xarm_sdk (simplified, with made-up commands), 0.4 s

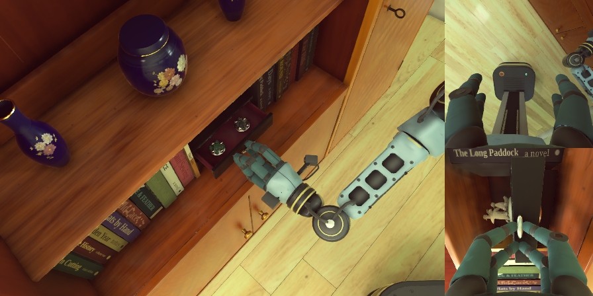R 505 -438 599, 71 -70 0, 0 0 -100, 5, tips 19 -9 131, 19 12 131, -19 6 130, -19 -6 130. L 345 -48 826, 0 0 -100, 0 -100 0, 112, tips 19 66 131, 19 -66 131, -19 -66 131, -19 66 131. Camera 486 -103 1278, 9 -46 -88, -99 1 -10
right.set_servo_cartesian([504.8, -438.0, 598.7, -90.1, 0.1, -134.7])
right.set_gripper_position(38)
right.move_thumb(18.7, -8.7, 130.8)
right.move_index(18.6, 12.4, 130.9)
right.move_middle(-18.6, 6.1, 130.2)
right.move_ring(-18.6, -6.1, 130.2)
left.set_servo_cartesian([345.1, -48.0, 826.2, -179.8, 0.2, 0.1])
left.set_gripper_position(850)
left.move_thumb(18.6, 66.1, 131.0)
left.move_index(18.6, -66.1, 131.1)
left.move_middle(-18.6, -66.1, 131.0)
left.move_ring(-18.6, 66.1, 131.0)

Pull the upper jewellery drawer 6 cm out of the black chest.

right.set_servo_cartesian([476.7, -408.7, 599.7, -90.1, 0.2, -134.7])
right.set_gripper_position(329)
right.move_thumb(18.7, -28.9, 130.7)
right.move_index(18.6, 32.7, 130.1)
right.move_middle(-18.6, 27.2, 130.2)
right.move_ring(-18.6, -27.2, 130.2)
left.set_servo_cartesian([344.9, -47.9, 826.3, -179.9, 0.1, 0.1])
